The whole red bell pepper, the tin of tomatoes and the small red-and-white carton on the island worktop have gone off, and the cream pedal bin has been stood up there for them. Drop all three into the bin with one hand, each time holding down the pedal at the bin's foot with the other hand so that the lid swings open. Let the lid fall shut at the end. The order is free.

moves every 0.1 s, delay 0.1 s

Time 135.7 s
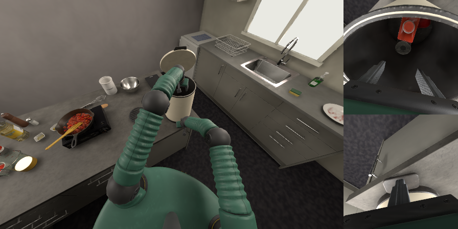C554 R520721379493591542402500483000e546606297 L516651421513587548404500527096e486574315 E523554

hold
hold
hold
hold
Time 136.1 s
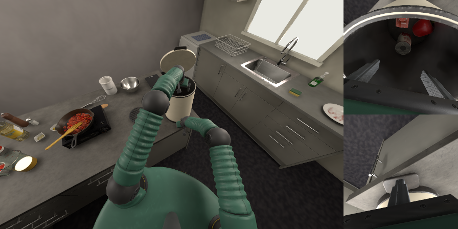C554 R520721379493591542402500483000e546606297 L516651421513587548404500527110e486574315 E523554

hold
hold
hold
hold
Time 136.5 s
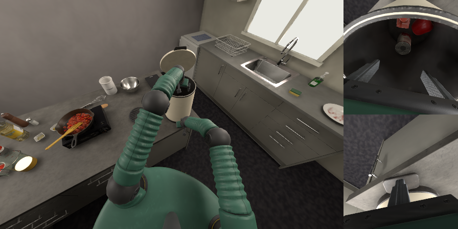C554 R520721379493591542402500483000e546606297 L516651421513587548404500527110e486574315 E523554

hold
hold
hold
hold
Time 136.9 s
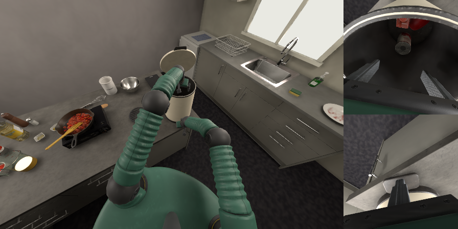C554 R520721379493591542402500483000e546606297 L516651421513587548404500527110e486574315 E523554

hold
hold
L499491498
L498480494
L496466490
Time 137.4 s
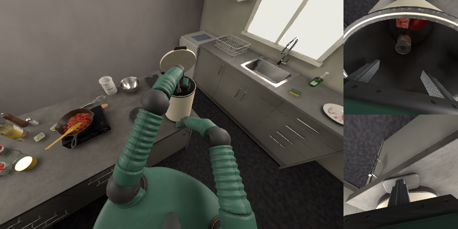C554 R520721379493591541402500483000e546606296 L516647419513587548404500527110e485571313 E523554

L492457487
L484453486
L475456485
L463464487e484478481
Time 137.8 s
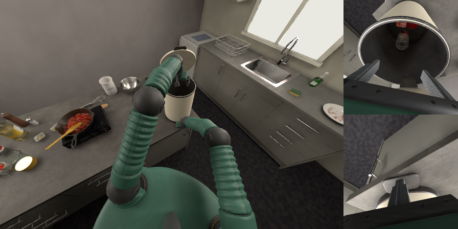C554 R520721379493591542402500483000e545606297 L510629414513587548404500527110e480561306 E523554

L454474488e481481483
L449485491
R500505499 L446492492
R500500499 L445496493
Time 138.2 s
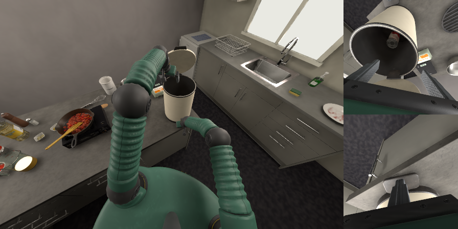C554 R520721379493591542402500483000e546606297 L489621409514587548404500527110e471553299 E523554

R501494499 L445497493
R500489499 L445497492
R500486498 L446496490
R500485498 L447495490
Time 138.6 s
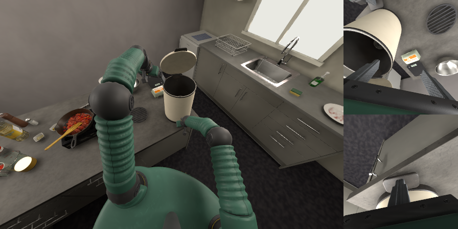C555 R520717378493591541402500483000e546603295 L466620405514587548404500527110e462550294 E523554

R501486498 L451496491
R501487498 L462497493
R501487498 L474498495
R502483496 L487498497
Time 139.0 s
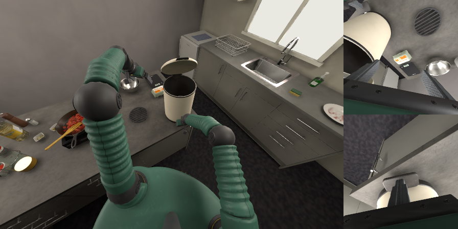C555 R520712377493591541402500483000e548599294 L449620402514587548404500527110e457549293 E523554

R502477493500500500540
R502473488500500500540
R503470484500500500540 L502498497
R503468483500500500540
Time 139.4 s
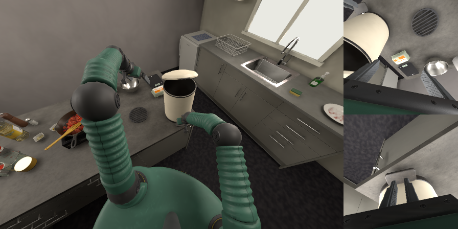C555 R521702374493591541402500483034e548588290 L448620402513587548404500527110e456549293 E523554

R503469484500500500540
R502474486500500500540
R502480489499500500540
R501488493499500500532
